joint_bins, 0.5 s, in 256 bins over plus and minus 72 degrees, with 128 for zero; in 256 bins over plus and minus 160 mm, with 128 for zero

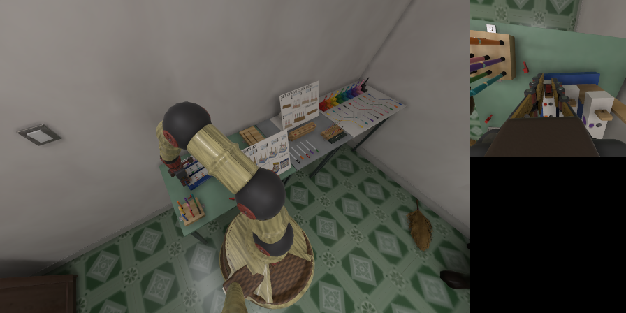R joints -16 21 37 91 0 30 -77, 557 155 96, 1 0 -100, 100 6 1, 18. Torso joints 249. Camera 37 152 969, 46 -33 -82, -58 -82 0

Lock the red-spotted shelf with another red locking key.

128 126 129 130 128 127 128 34 128
